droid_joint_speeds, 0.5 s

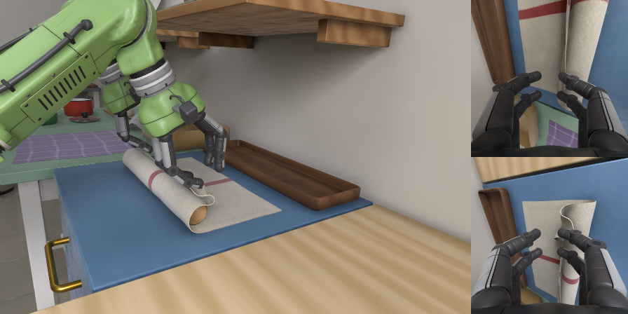R joints -5 -13 65 77 131 125 -36, 579 -177 875, 47 -5 -88, -88 7 -47, 26, tips 19 -21 147, 18 21 147, -18 21 147, -18 -21 146. L joints -19 -9 72 60 32 -116 51, 596 53 874, 47 -4 -88, -88 6 -47, 26, tips 18 21 147, 18 -21 147, -18 -21 146, -18 21 147. Torso joints 591. Base. Camera 307 -612 1049, 59 76 -28, 79 -61 4

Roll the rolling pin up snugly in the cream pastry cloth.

[-0.08, -0.39, -0.38, 0.75, 0.33, -0.92, 0.52, 0.79, 0.000, 0.000, 0.000, 0.000, 0.000, 0.000, 0.000, 0.000, 0.000, 0.000, 0.000, 0.000, -0.11, -0.50, -0.23, 0.72, -0.61, 0.84, -0.28, 0.79, 0.000, 0.000, 0.000, 0.000, 0.000, 0.000, 0.000, 0.000, 0.000, 0.000, 0.000, 0.000, 0.000, 0.000, 0.000, 0.000]
